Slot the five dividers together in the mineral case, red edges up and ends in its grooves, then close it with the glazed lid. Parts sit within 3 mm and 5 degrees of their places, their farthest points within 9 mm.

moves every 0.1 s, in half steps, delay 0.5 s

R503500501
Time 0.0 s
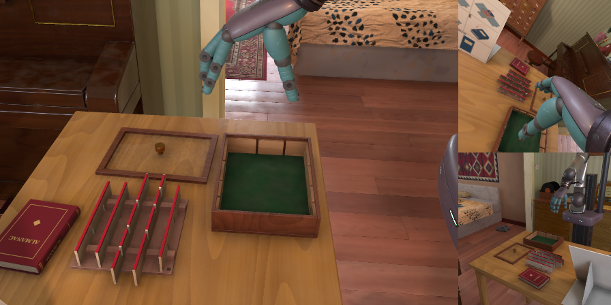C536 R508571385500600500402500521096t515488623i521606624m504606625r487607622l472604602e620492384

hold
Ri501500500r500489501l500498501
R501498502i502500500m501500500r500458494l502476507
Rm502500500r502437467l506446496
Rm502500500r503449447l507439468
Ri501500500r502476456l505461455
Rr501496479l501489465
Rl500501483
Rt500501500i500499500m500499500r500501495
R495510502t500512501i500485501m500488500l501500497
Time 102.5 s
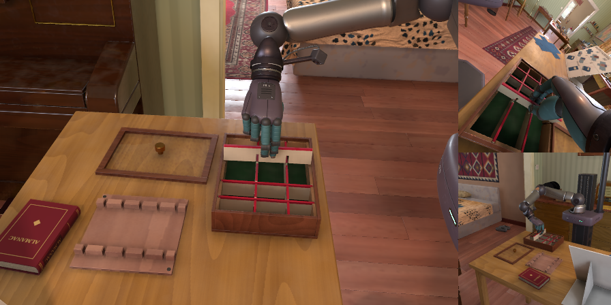C536 R522628430499599490491490401000t515541625i524555625m506555625r490542556l478542551e608563471

R501488497504500500500
R501488497
hold
hold
R502498499502500499500
hold
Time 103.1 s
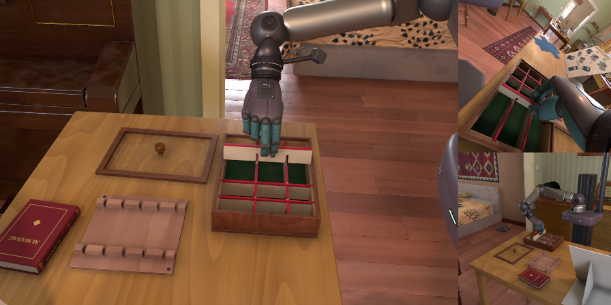C536 R522628431499599490491490401000t515541625i524555625m506555625r490542556l478542551e608563471

hold
hold
R502500499
R502504499
R502508499
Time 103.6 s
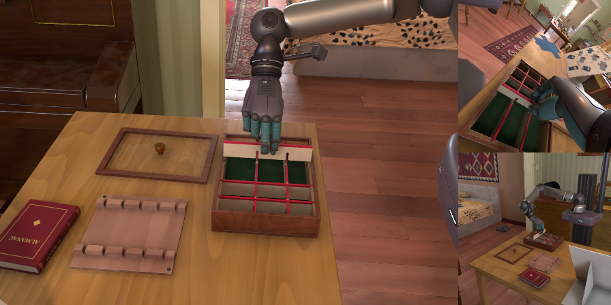C536 R522627431499600492491492401000t515541625i524555625m506555625r490542556l478542551e608561470

R502510499
R502512499
R502514499
R502516499
R502514499e499516503
R502512499
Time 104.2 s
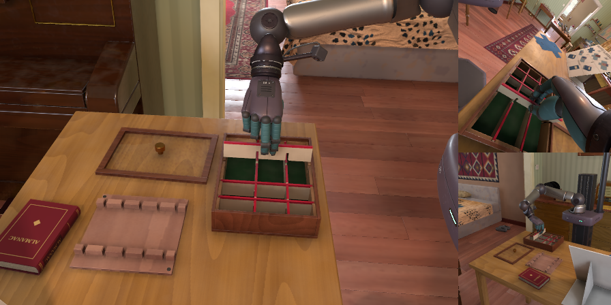C536 R522627431499600492491492401000t515541625i524555625m506555625r490542556l478542551e607561470

hold
hold
hold
R501504497501500497500
R499506498502500495500
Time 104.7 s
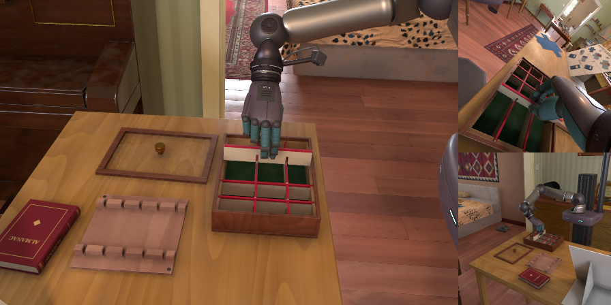C536 R522630431499600492491492401000t515541625i524555625m506555625r490542556l478542551e607563471

R499508498501500493500
R499508498501500493500
R499508498
hold
R502506499
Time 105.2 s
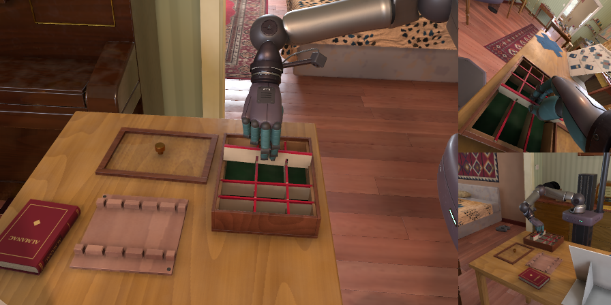C536 R522631431499600492491492401000t515541625i524555625m506555625r490542556l478542551e607564471

hold
hold
hold
hold
R502498499
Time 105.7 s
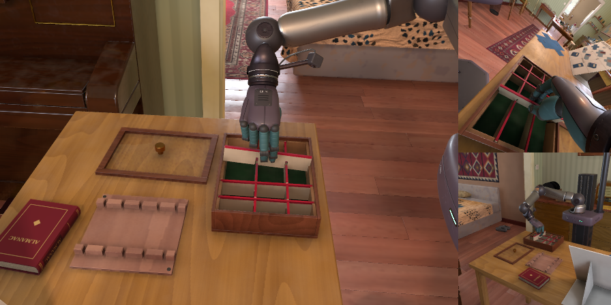C536 R522632431503600493491493401000t515541625i524555625m506555625r490542556l478542551e605563471

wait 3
R502500499t501509497i499495498m500496498r500501500
Rt500502500i500499500m500499500r500501500
Rt500498500i500502500m500502500r500499500
R501496497t500496500i500504500m500504500r500499500
R499490498t500492500i500506500m500506500r500499501l500499501
R497480497t500493499i500506500m500506500r500499504
R489468500501500502500i500502500m500502500l500499504
R477460502t501507500i500495500m500496501r500499509l501498508
R460462504502498504500t501505500i500495500m500496500
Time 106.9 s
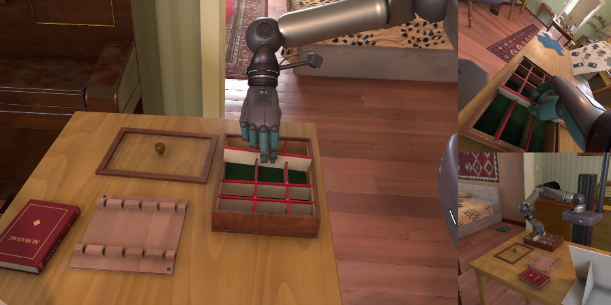C536 R522632431503600493490493401002t514539625i524556626m506556625r490542556l478542551e605563471

R445468504502498504500t500505500i500494500m500495500
R439480505502498505500t500505500i500494500m500494500
R441488506i500494500m500495500
R458496503t500504500m500495500
R472500501t500504499i499496499m500497499r500500499
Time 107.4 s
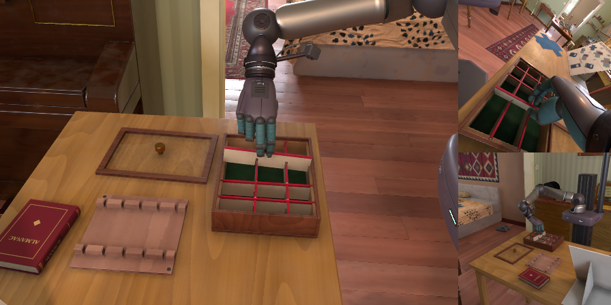C536 R519627431503600493490494401009t515535625i524559626m506560626r490540563l479539557e604561470

R487502499503500501500t501509497i499494498m500495498r500500498l500501498
R496502500t501514495i498492497m499493497r500500497l501500497
R500502500t501506498i499497499m500497499r500500497l501500497
Rt500503499i499498499m500499499r500500497l501500498
Rr500500497l500500498
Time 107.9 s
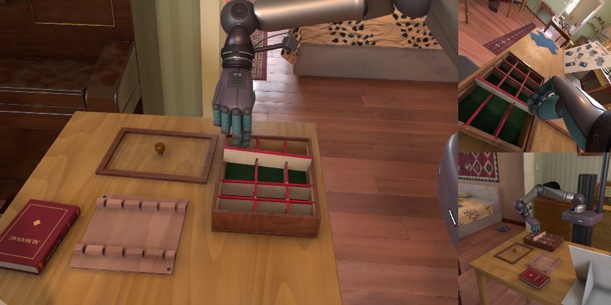C536 R508624432500600494492494401000t515541625i524552626m506552626r490540566l479539559e594560468

Rr499501498l500501499
hold
hold
R501500497
R502506499
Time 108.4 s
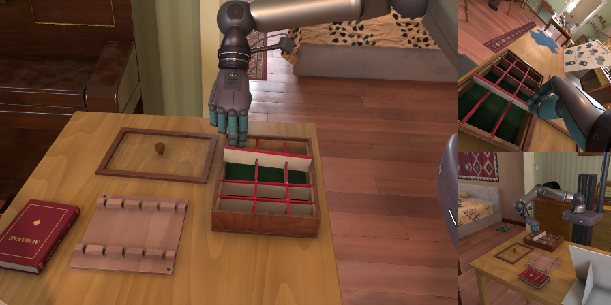C536 R507624433500600495492495400000t515542624i524550625m507551625r491540562l479539556e592561468

R502510499e499514503
R502512499
R500512500
R500514500t501504499
R499516498
R501516497
R501514497
R502512499
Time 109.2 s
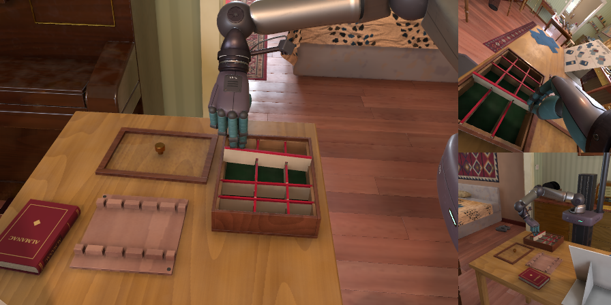C536 R507626433500600495492495400000t515542624i524550625m506551624r490541561l479540555e592562468

R502508499
hold
R502502499
hold
hold
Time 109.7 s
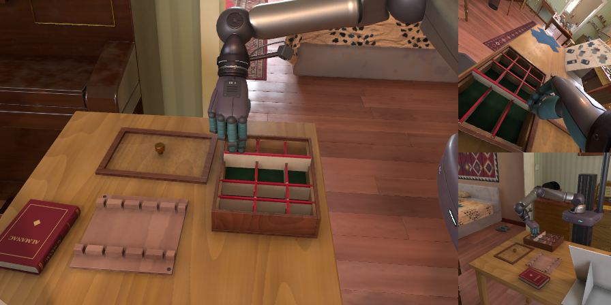C536 R506628433500600495492495400000t515542624i524550625m507551625r490541561l479540555e592564468

R504496498t500503499i499499500m500499500
R505492498t500498499i500504500m500503500r500500502l500500502
R518488496t500492500i501508500m500508500
R533488494498500501500t500491500i501511501m500509500r500500502
R552492490i500508500r500500502l500500502
R565498489496500502500r500500502
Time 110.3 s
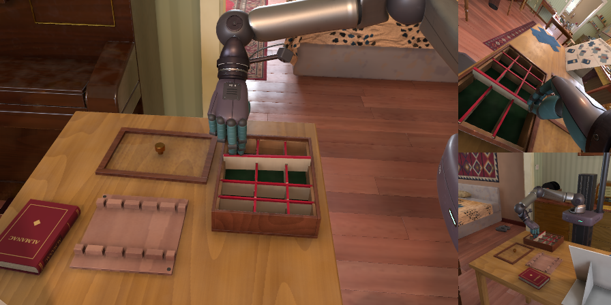C536 R506629433500600495492495400000t515542624i524550625m507551625r490541561l479540555e591564468

R568508490r500500502
R560516491e559506509
R542524492l500499501e538514507
R524526494
R512524497
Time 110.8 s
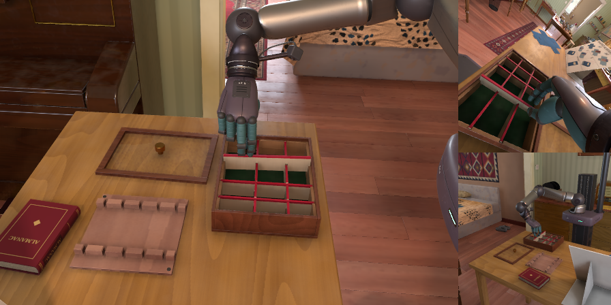C536 R512628432500600494492494400012t515534624i524561626m507560625r490541564l478540558e596562469

R505518498t500505500i500495500m500495500
R504510498l501500500
Ri500495500m500495500
Rt500504500i500495500m500495500
Rt500504500i500495500m500495500
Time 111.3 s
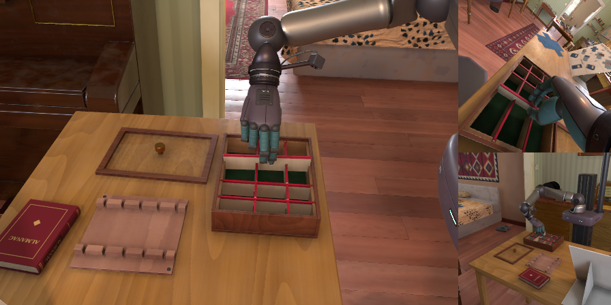C536 R522632430499600493492493401013t515533624i524561625m507561625r490541565l478539559e606563471

Rt500499500i500495500m499500500
Rt501505498i499498499m499498499
Rt501512495i498496497m499495497r500500497l500500498
Rt502517493i498494496m500493496
Rt501515494r500500497l501500497
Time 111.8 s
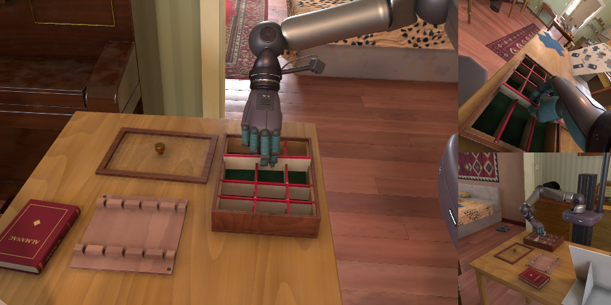C536 R522634430499600493492493401002t515538625i524555626m507555626r490541566l479539559e606565471

Rt501514495i499493497m500493496r500500497
R501500497l501501498
R501504497501500502500r500500497l500500498
R501508497503500503500i498493498l500500498
R501512497m499493497r500501497l500500498
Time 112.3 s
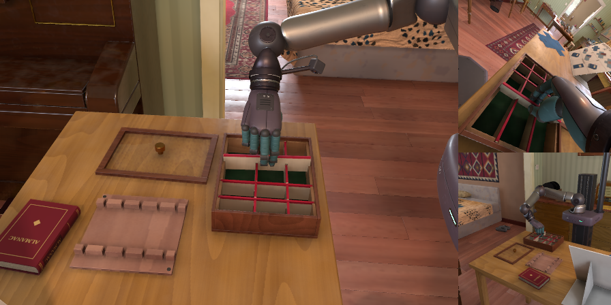C536 R522634430499600493492493401000t515540624i524554625m506554625r490541563l479539557e606565471

R501516497503500503500
R501518497r500501498l500501498
R501518497
R499518498r500501498
R499518498
R499518498l500501499
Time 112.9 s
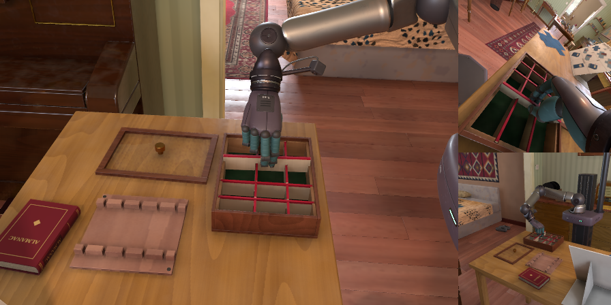C536 R522635430498600494492494401000t515540624i524554625m507554625r490541559l479540554e606565471

R499518498
hold
hold
R502506499t501512496i499494498m499494498r500501500
R502504499t500506498i499497499m499497499
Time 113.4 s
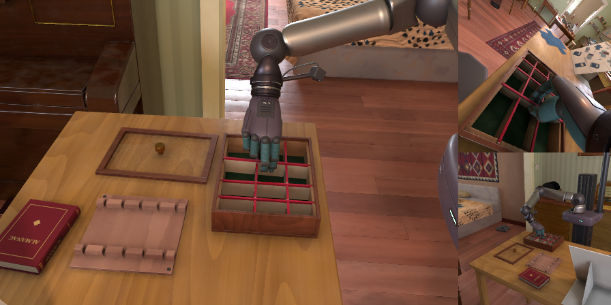C536 R522638430498600495492495400000t515540624i524554625m507554625r490542556l478541552e606566471

R501502497t500499500i500501500m500501500r500499500
R501496497t500497500i500503500m500502500r500499500
R501476497t500496500i500505500m501505500
R497454499t500500499i500501500m500501500
R483444505500504500500t500497500i500504500m500504500
R460448513500508500500t500490500i500510500m500510500r500498503l500499501e476486495
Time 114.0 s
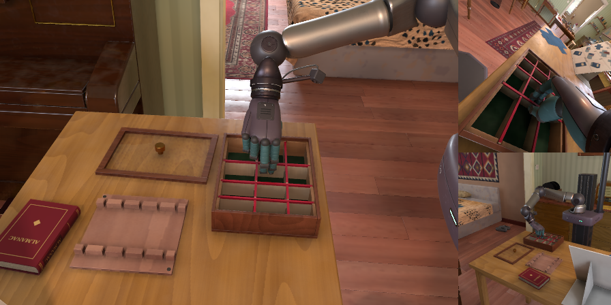C536 R522639430497600495492495400000t515539624i524554625m506554625r490543556l478542551e606566471

R425462524502514499500t500489501m500511500r500499506l501498505
R397474534504518498500i500508500r500499505l500499504
R378484541504520498500i500503500l500499503
R373492543504522498500r500500502l500500502
R371496544504522498500e392518469
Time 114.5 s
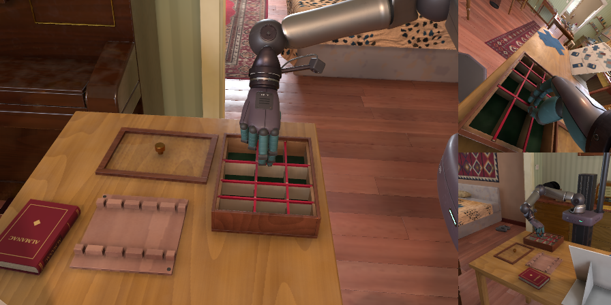C536 R520632431497600495491495401008t515535623i524559625m507558625r490542556l478541551e606563471

R373498543504524498500r500500502l501500502e393528464
R373500543504522498500r500500502
R374500542504522500500l500500502
R387506537504520500500r500500502l500500502
R408512530504518500500
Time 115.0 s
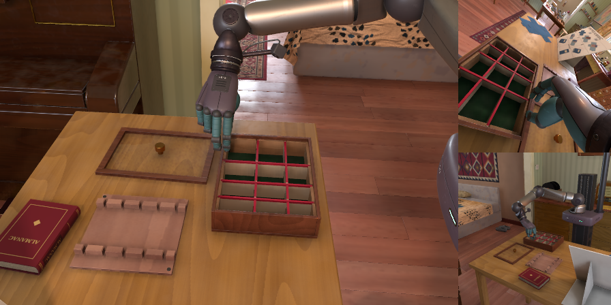C536 R497628439499600497477497403028t515525624i524568625m507568625r490540562l478540556e590563468

R435518522502512499500
R461524515502508499500
R479524507
R493520503
R500514500
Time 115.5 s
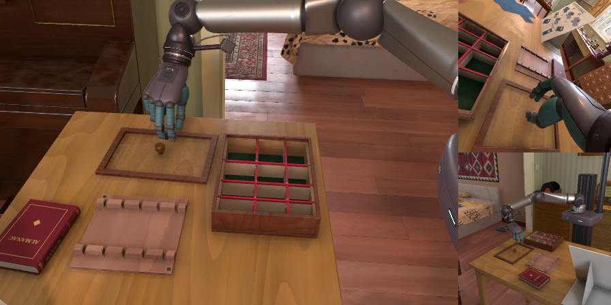C536 R471628448500600499462499407028t515525624i524568625m507568625r490540565l478539559e566568458

hold
hold
hold
hold
R502506499
